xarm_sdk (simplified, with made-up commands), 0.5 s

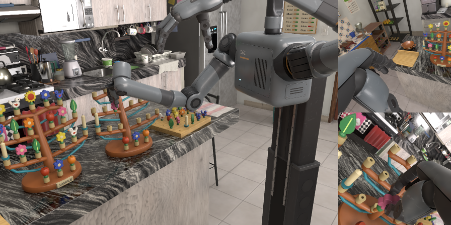R 590 -388 297, -10 -20 -97, 15 -97 18, 2, tips 17 34 124, 25 61 125, 6 44 67, -13 42 60. L 532 278 640, -2 -34 -94, -96 26 -7, 96, tips 17 13 122, 29 -106 123, 6 -107 125, -18 -107 121. Base. Camera 836 969 743, -33 -88 -35, -93 36 -3
right.set_servo_cartesian([590.1, -388.2, 296.6, 169.5, 7.4, 7.6])
right.set_gripper_position(19)
right.move_thumb(17.4, 33.7, 124.1)
right.move_index(24.8, 60.9, 124.6)
right.move_middle(5.6, 43.8, 66.8)
right.move_ring(-13.4, 42.1, 59.5)
left.set_servo_cartesian([531.7, 278.3, 640.4, -175.9, -19.6, -106.3])
left.set_gripper_position(850)
left.move_thumb(16.9, 12.7, 122.0)
left.move_index(29.1, -106.0, 123.5)
left.move_middle(5.6, -106.9, 124.6)
left.move_ring(-18.0, -107.0, 121.0)
base.move(0.0, 0.0, 0.0)

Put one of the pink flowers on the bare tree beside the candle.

right.set_servo_cartesian([616.3, -444.8, 234.6, 169.7, 6.9, 1.4])
right.set_gripper_position(0)
right.move_thumb(19.0, 39.9, 122.6)
right.move_index(24.3, 56.1, 123.1)
right.move_middle(5.6, 43.8, 66.7)
right.move_ring(-13.2, 41.6, 59.9)
left.set_servo_cartesian([530.9, 277.9, 640.7, -175.9, -19.6, -106.3])
